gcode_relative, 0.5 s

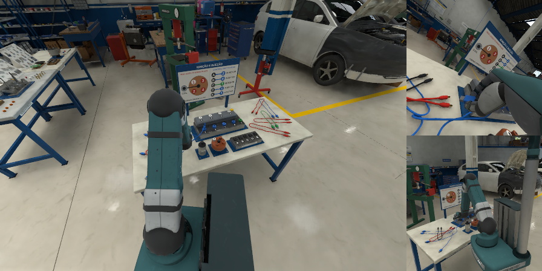R 118 -581 945, 12 -41 -90, -6 -91 41, 4, tips 15 33 124, 16 60 124, 6 45 63. Base. Head -85 45. Camera -53 92 1628, 6 -71 -71, -100 -9 0

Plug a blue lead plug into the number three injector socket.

G91 G1 X-74.9 Y-67.2 Z22.9 A0.9 B15.9 C2.6 S0.0
